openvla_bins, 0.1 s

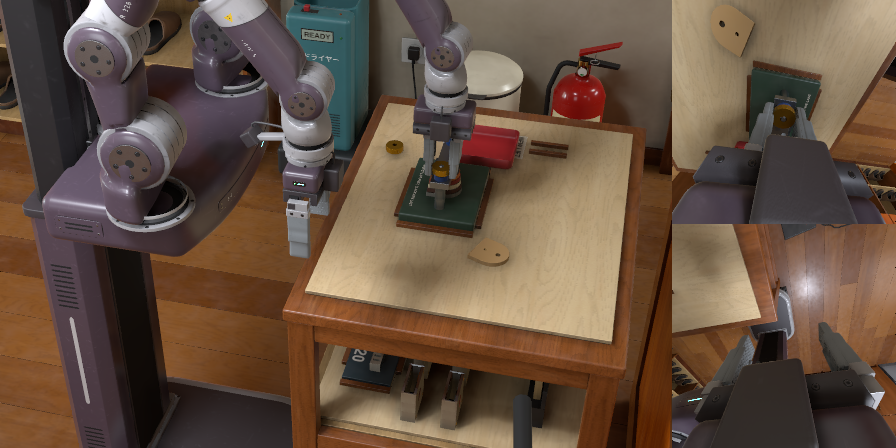R -37 4 1608, 0 80 60, -25 58 -77, 94. L 177 -95 1872, 1 80 59, -97 -14 20, 30. Base. Camera 1162, -1 -80 -60

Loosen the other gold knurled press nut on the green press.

128 128 128 128 128 128 255 128 128 128 127 91 102 56 128 128 128
